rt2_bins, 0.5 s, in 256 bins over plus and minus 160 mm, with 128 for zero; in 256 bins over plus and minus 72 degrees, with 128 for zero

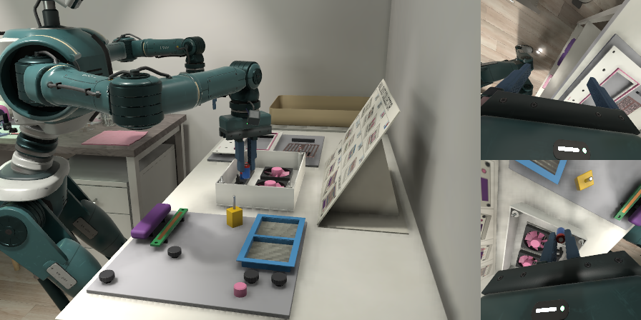R 479 -241 113, 0 -1 -100, -95 -31 0, 16. L 389 356 133, 0 -1 -100, 100 -3 0, 110. Base. Camera 345 -1228 462, 12 94 -32, 99 -13 -2

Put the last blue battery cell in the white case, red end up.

0 129 212 115 128 127 130 254 128 128 128 128 128 128 0 128 128 128
